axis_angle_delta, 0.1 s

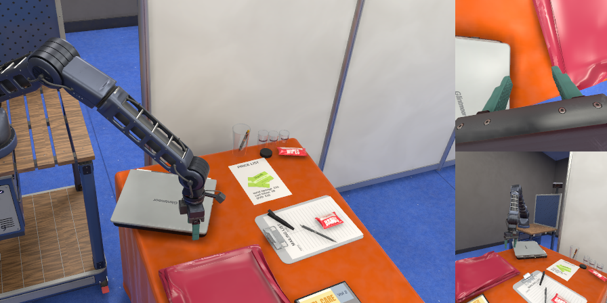R 775 512 849, 7 -1 -100, 99 -14 7, 69. Camera 1834 125 2087, -71 32 -63, 37 93 7

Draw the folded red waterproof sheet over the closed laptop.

position: 5.1 2.6 -1.9; rotation: 0.01 -0.24 0.97 6.7
